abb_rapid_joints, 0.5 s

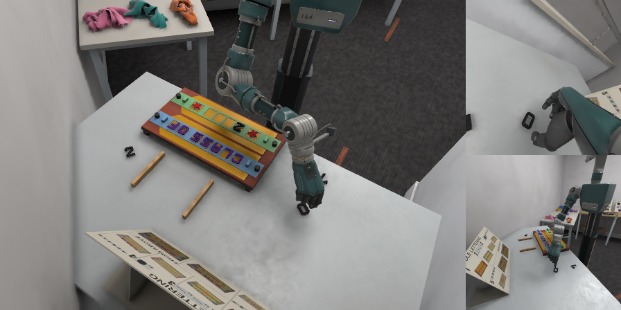R joints 29 9 -44 92 20 -70 12, 538 81 39, -1 -1 -100, 82 57 -1, 32, tips 15 14 124, 15 79 125, 6 43 74, -10 40 66, -21 39 60. Torso joints 856. Base. Camera 1084 -85 886, -60 -7 -79, -20 98 6
MoveAbsJ [28.8,9.3,-44.0,92.1,19.6,-70.4,11.8], vmax, fine, tool0;
g_MoveTo 32.0;
Set_thumb [15.0,14.3,124.1];
Set_index [15.1,79.4,125.3];
Set_middle [6.1,43.2,73.8];
Set_ring [-9.6,40.0,65.9];
Set_little [-20.9,39.3,59.8];
Set_torso [856.1];
Set_base [0.0,0.0,0.0];

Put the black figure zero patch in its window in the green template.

MoveAbsJ [28.5,7.9,-45.6,86.1,17.8,-64.6,12.3], vmax, fine, tool0;
Set_thumb [15.1,14.3,124.2];
Set_middle [6.1,43.2,73.9];
Set_ring [-9.6,40.0,65.6];
Set_little [-21.6,39.3,59.2];
